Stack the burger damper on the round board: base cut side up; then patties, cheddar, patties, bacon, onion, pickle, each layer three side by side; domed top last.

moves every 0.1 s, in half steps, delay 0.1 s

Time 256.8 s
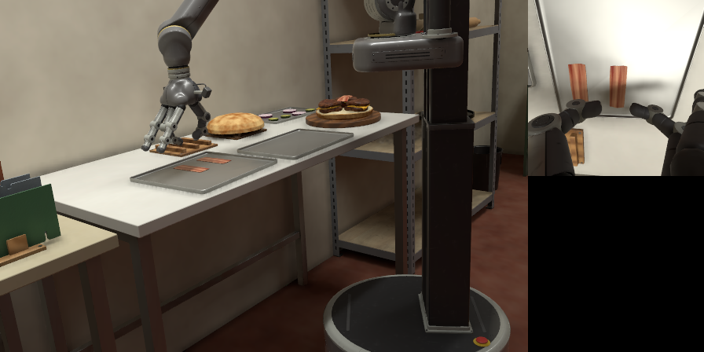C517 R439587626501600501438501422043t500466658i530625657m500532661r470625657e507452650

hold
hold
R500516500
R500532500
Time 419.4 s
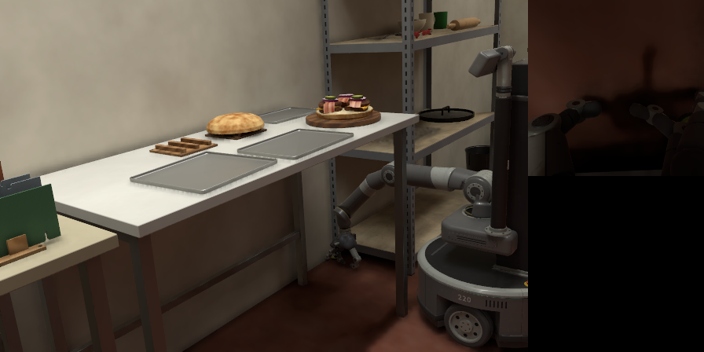C517 R582816886504600495444506583043t500466658i530625657m500532660r470626656e631684834

R510500483
R509500484r500497502
R507500483
R507500483
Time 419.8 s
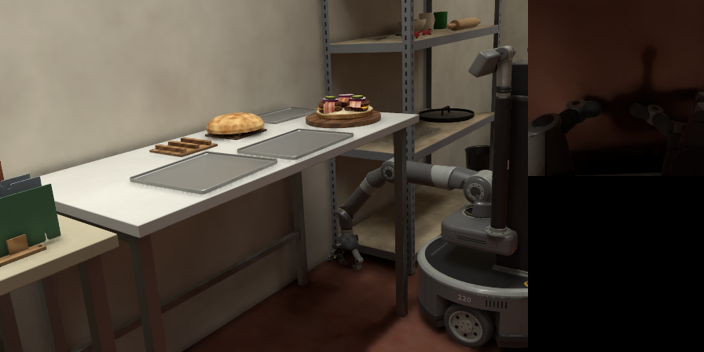C517 R584816882504600495444507583043t500466658i530625657m500532660r470623658e631680833

R509498484r500502499
R509500484
R509500484r500501499
R508500486
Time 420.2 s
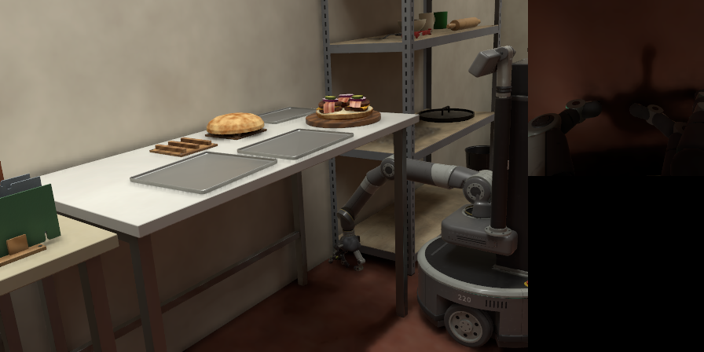C517 R586816879504600494444507583043t500466658i530625657m500532660r470625657e630676833

R505498491
hold
R500500500
hold
hold
